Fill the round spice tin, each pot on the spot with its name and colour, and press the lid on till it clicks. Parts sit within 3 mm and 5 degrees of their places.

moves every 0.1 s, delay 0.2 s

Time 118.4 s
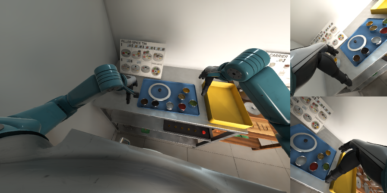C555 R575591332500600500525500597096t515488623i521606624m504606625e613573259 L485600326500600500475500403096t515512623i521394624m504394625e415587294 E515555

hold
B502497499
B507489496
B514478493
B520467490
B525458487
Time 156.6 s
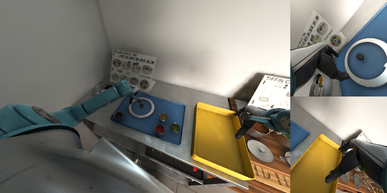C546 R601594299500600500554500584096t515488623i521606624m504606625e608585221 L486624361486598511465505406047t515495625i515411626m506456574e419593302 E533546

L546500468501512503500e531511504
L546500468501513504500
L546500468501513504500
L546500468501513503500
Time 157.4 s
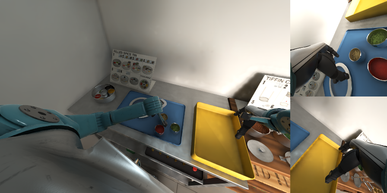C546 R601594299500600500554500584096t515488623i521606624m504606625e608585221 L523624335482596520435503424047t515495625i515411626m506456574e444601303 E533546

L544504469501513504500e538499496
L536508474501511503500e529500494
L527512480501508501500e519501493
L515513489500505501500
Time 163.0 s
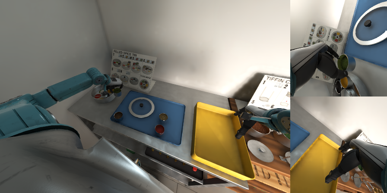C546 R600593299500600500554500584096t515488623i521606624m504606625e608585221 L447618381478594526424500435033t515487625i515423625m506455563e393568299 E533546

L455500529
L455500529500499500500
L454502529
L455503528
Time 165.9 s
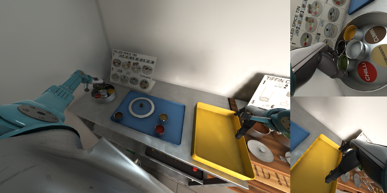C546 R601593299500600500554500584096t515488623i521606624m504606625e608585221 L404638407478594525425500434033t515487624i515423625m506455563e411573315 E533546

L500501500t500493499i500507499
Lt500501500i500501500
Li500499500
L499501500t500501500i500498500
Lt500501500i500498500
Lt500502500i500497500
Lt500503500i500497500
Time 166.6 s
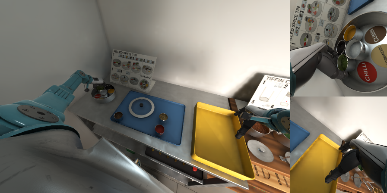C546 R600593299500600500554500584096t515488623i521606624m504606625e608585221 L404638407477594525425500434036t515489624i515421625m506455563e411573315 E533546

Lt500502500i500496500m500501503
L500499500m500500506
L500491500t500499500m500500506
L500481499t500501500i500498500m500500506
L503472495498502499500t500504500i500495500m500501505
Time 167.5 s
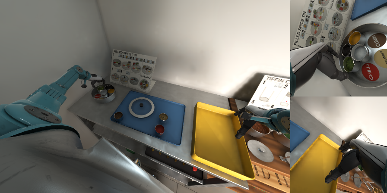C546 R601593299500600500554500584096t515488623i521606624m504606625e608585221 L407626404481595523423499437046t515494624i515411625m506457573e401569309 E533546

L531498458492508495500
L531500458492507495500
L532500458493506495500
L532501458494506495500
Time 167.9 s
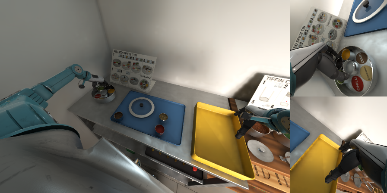C546 R601593299500600500554500584096t515488623i521606624m504606625e608585221 L420624387489598514416498446047t515495624i515411625m506457574e392566299 E533546

L531500458495506496500e491503480
L531500458495505497500
L531501458495504497500
L531501459496503497500
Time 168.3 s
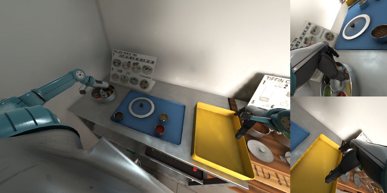C546 R601593299500600500554500584096t515488623i521606624m504606625e608585221 L432624371495600508412499453047t515495624i515411625m506457574e389567292 E533546

L531500459497502497500
L532502458497502498500
L531504459498502499500
L526508466
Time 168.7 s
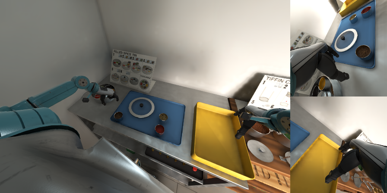C546 R601594299500600500554500584096t515488623i521606624m504606625e608585221 L446624353499600502410500457047t515495624i515411625m506457574e387570283 E533546

L519512474499501499500
L511513485
L505511494
L502506498
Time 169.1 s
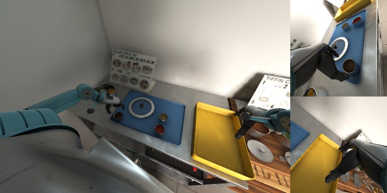C546 R601594299500600500554500584096t515488623i521606624m504606625e608585221 L457628338500600500409500459047t515495624i515411625m506457574e387574277 E533546

hold
hold
hold
hold
L498509501
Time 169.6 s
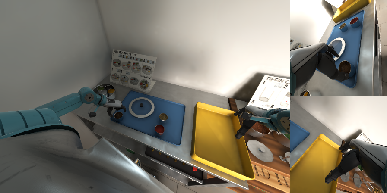C546 R601594299500600500554500584096t515488623i521606624m504606625e608585221 L458631337500600500409500459047t515495624i515411625m506457574e387574277 E533546

L497517501t500497500i500503500e501501501
L497517501t500495500i500505500
L499513500
L500509500t500496500i500505500
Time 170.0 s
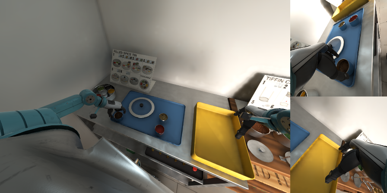C546 R601594299500600500554500584096t515488623i521606624m504606625e608585221 L457636337500600500409500459043t515493624i515414625m506457574e387575277 E533546

L500505500t500496500i500505500
L500503500t500496500i500505500
Lt500496500i500505500
Lt500499500i500502500
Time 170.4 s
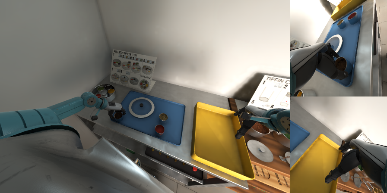C546 R601594299500600500554500584096t515488623i521606624m504606625e608585221 L457638337500600500409500459037t515489624i515419625m506457574e388576277 E533546

Lt501494500i501507500m500500498
Lt501489499i501512499m500500497
Lt501487499i501513499m500500497
Lt500485498i501514498m500500497
Lm500500497
L500498500m500500497
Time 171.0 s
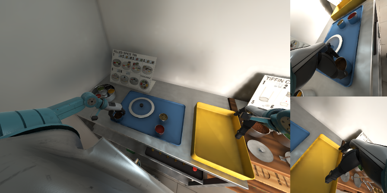C546 R601594299500600500554500584096t515488623i521606624m504606625e608585221 L457639337500600500409500459034t515488624i515421626m506456571e388576277 E533546

L500489500i501514498m500500497
L500478500500499500500
L499467502500496500500t501486499m500500497
L496461506499493500500
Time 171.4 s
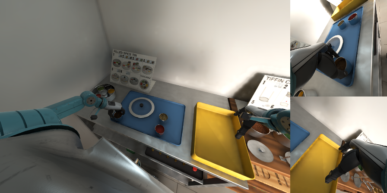C546 R601594299500600500554500584096t515488623i521606624m504606625e608585221 L457636337500600500409500459034t515487624i515421626m506456567e388575277 E533546

L487464519499490500500m500500497
L477474533500489500500
L471485543500490500500
L469494546500491500500m500499499
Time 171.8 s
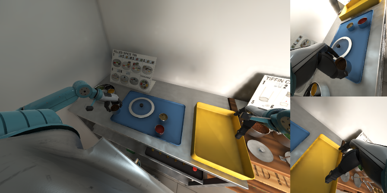C546 R601594299500600500554500584096t515488623i521606624m504606625e608585221 L452620345500600500415500447034t515487625i515421625m506456564e386571278 E533546

L468498548500492500500
L468500547500493501500
L468502547501495501500
L469504545501496500500
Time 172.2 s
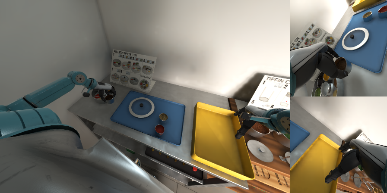C546 R601594299500600500554500584096t515488623i521606624m504606625e608585221 L438618365500600499422500437034t515487625i515421625m506455563e387568288 E533546

L474507538
L480509529
L488510517501499501500e506496513
L495510507
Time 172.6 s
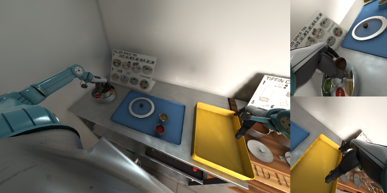C546 R601594299500600500554500584096t515488623i521606624m504606625e608585221 L427621381501600499424500434034t515487625i515421625m506455563e391564298 E533546

L499507502
hold
hold
hold
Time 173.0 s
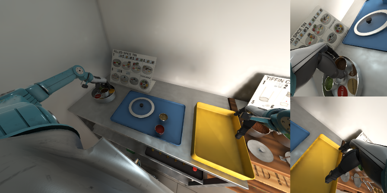C546 R601594299500600500554500584096t515488623i521606624m504606625e608585221 L426624383500600500425500434034t515487625i515421625m506455563e392564300 E533546

hold
L500505499
L501510499
L501514500
L500516500
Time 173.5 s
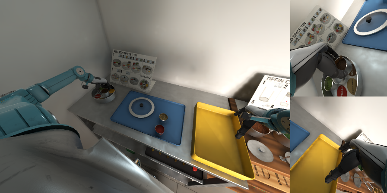C546 R601594299500600500554500584096t515488623i521606624m504606625e608585221 L426626382500600500425500434034t515487625i515421625m506455563e392565300 E533546

L500519500
L500520500
L500518500
L500515500
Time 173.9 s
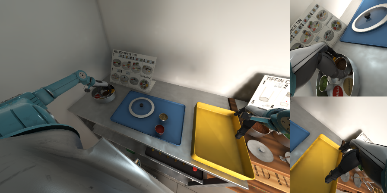C546 R601594299500600500554500584096t515488623i521606624m504606625e608585221 L426633383500600500425500434034t515487625i515421625m506455563e394569300 E533546

L500510500
L500505500
hold
hold
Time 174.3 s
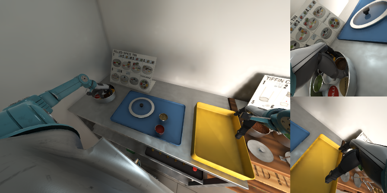C546 R601594299500600500554500584096t515488623i521606624m504606625e608585221 L426638383500600500425500434034t515487625i515421625m506455563e397573300 E533546

hold
L500501500t500493499i501507499
Lt500501500i500501500
Li500499500
L500501500t500501500i500498500
Lt500502500i500498500
Lt500503500i500497500
L500498500t500504500i500497500
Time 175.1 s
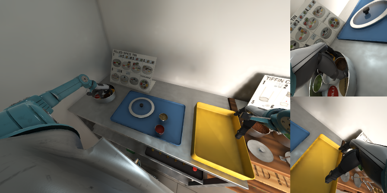C546 R601594299500600500554500584096t515488623i521606624m504606625e608585221 L426639383500600500425500434037t515489624i515419625m506455563e397573301 E533546

L500490500t500501500i500497500m500501504
L501479499t500502500i500497500m500502507
L506470496t500503500i500495500m500502507
L514468490m500500506
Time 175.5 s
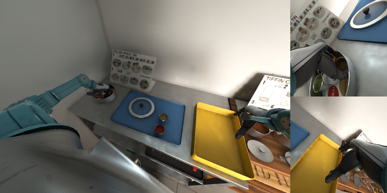C546 R601594299500600500554500584096t515488623i521606624m504606625e608585221 L426636382500600500425500434042t515492624i515415625m506456565e395571300 E533546

L528477481500501500500m500499505
L540488473e489488490
L545495469499502500500
L546498468499503500500
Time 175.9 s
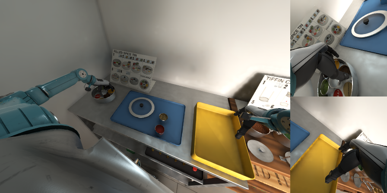C546 R601594299500600500554500584096t515488623i521606624m504606625e608585221 L432625378500600500425500434046t515495625i515411625m506457572e391565298 E533546

L546500468500503499500
L546501468500503499500
L547500468500504499500
L547499468500505499500
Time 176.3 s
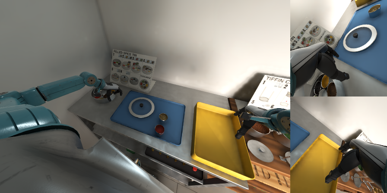C546 R601593299500600500554500584096t515488623i521606624m504606625e608585221 L452624365499600500423499437047t515495624i515411625m506457574e389563296 E533546

L546500468499505499500
L546500468499506500500
L546500468500507500500
L547500468500507499500
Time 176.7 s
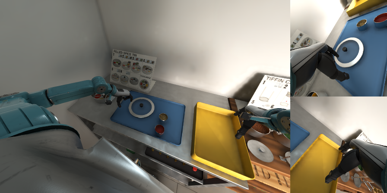C546 R601593299500600500554500584096t515488623i521606624m504606625e608585221 L474624350500600500418500443047t515495624i515411625m506457574e394569300 E533546

L547500469500508499500
L546500469500509500500
L546500468500509500500
L546500468499509499500
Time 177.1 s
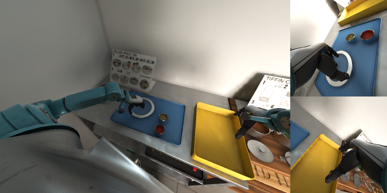C546 R601593299500600500554500584096t515488623i521606624m504606625e608585221 L492624338500600500413500451047t515495624i515411625m506457574e403580302 E533546

L546501468499510499500
L544503469500510500500
L537508475500509500500
L528512481500508500500
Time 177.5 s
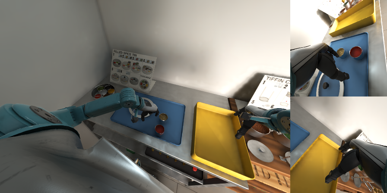C546 R601593299500600500554500584096t515488623i521606624m504606625e608585221 L514625323500600500406500465047t515495624i515411625m506457574e424595304 E533546

L515513489500505500500
L506511495500503499500
L501507499
hold
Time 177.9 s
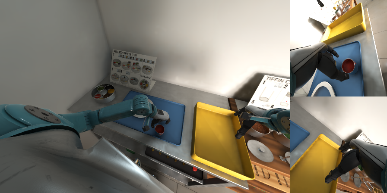C546 R600593299500600500554500584096t515488623i521606624m504606625e608585221 L524629316499600500403499474047t515495624i515411625m506457574e431599303 E533546

L500500500
hold
hold
L499508501
L498516501t500498500i500502500
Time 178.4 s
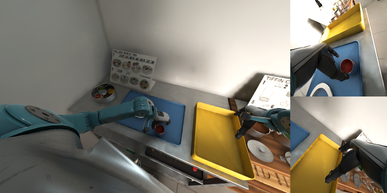C546 R601593299500600500554500584096t515488623i521606624m504606625e608585221 L524630316500600500403500475047t515495624i515411625m506457574e431599303 E533546

L497518501t500496500i500505500
L499514500t500496500
L500509500t500496500i501505500
L500505500t500496500i501505500
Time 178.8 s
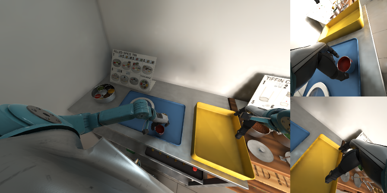C546 R601593299500600500554500584096t515488623i521606624m504606625e608585221 L523636316500600500403500475043t515493624i515414625m506457574e430599301 E533546

Li500505500
L500501500t500496500i500505500
Li499500500
Lt500499500i500502500
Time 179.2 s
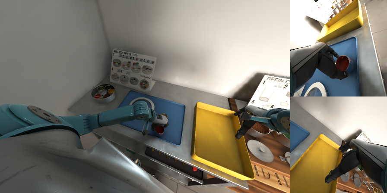C546 R601593299500600500554500584096t515488623i521606624m504606625e608585221 L523638316500600500403500475036t515489624i515420625m506457574e429600300 E533546

Lt501494499i501507499m500500498
Lt501489499i502513498m500500497
Lt500488499i501513498m500500497
Lt500486499i501514499m500500497
L500498500m500500497
L500490500i501514498m500500497
L500479500m500500497
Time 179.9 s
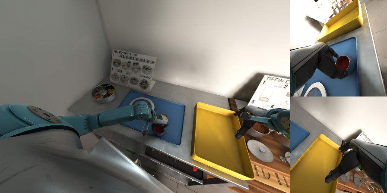C546 R601593299500600500554500584096t515488623i521606624m504606625e608585221 L524638316500600500403500475034t515488624i515422625m506456570e429600300 E533546

L499467501500496500500
L495461503500492500500t501485498i501513498m500500497
L483464511500488500500
L469472520500486501500m500500497
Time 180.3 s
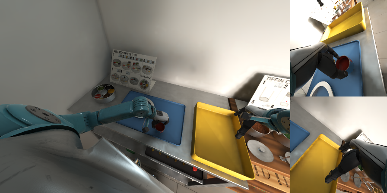C546 R601593299500600500554500584096t515488623i521606624m504606625e608585221 L523628316500600500404500471034t515488624i515423625m506456567e430599302 E533546

L459484525500485501500e467486498
L455494528500485500500
L453499529500485500500m500499499
L453500529500485500500
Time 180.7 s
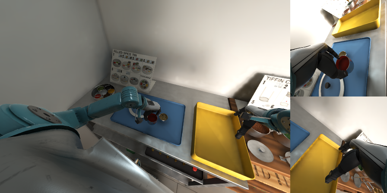C546 R601593299500600500554500584096t515488623i521606624m504606625e608585221 L509618325500600500412500452033t515488624i515422625m506456563e422594304 E533546

L454500529500485501500
L454500529500485501500
L454500529500485500500e471477486
L454500529500485500500
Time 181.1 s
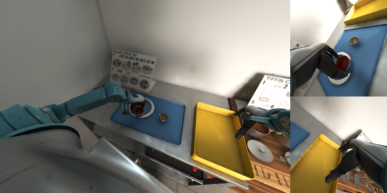C546 R601594299500600500554500584096t515488623i521606624m504606625e608585221 L487618339500600500427500432034t515488624i515422625m506455563e401581298 E533546

L454500529500484501500
L454500529500484501500
L454500529501485501500
L453500529501485501500
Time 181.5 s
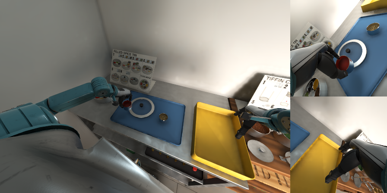C546 R601593299500600500554500584096t515488623i521606624m504606625e608585221 L469618349500600499442500419034t515488624i515422625m506455563e394575293 E533546

L453500528500485500500
L454500528500485500500
L454500529500485501500
L454500529500485501500
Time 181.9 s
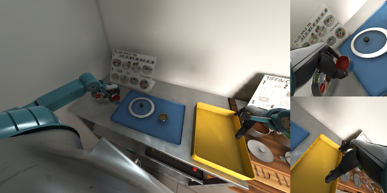C546 R601593299500600500554500584096t515488623i521606624m504606625e608585221 L449618361501600500461500408034t515488624i515422625m506455563e390574287 E533546

L454500529501485501500
L454499529501484501500
L454499529500484501500
L454500529500485500500
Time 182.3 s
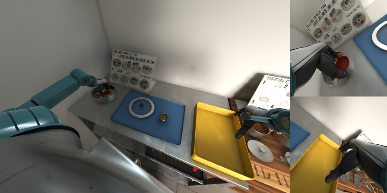C546 R601593299500600500554500584096t515488623i521606624m504606625e608585221 L430618374500600500483500402034t515488624i515422625m506455563e390574286 E533546

L454501529501485501500e502491514
L456503528501485501500
L463506523500487501500
L472510518500490501500
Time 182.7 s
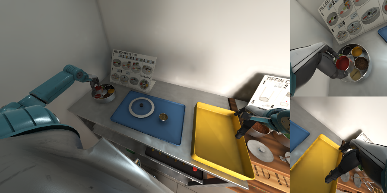C546 R601593299500600500554500584096t515488623i521606624m504606625e608585221 L410618386500600500505500400034t515488624i515422625m506455563e391572291 E533546

L484510511501493501500
L493509505501496500500
L498506501
L500502500
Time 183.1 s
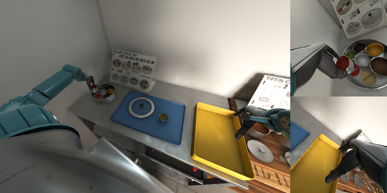C546 R601594299500600500554500584096t515488623i521606624m504606625e608585221 L399622392500600500519500402034t515488624i515422625m506455563e393570296 E533546

L501500500500500501500
hold
hold
hold
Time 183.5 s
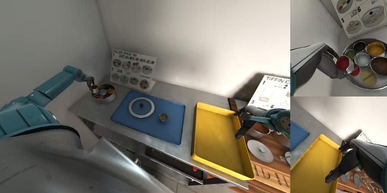C546 R601594299500600500554500584096t515488623i521606624m504606625e608585221 L399623392500600500519500402034t515488624i515422625m506455563e393571297 E533546

L499506499
L499512499
L499516499
L499517500
L500519500
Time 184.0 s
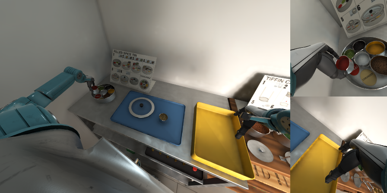C546 R601594299500600500554500584096t515488623i521606624m504606625e608585221 L399626392500600500519500402034t515488624i515422625m506455563e394572296 E533546

L500520500
L500518500
L500515500
L501510500t500486498
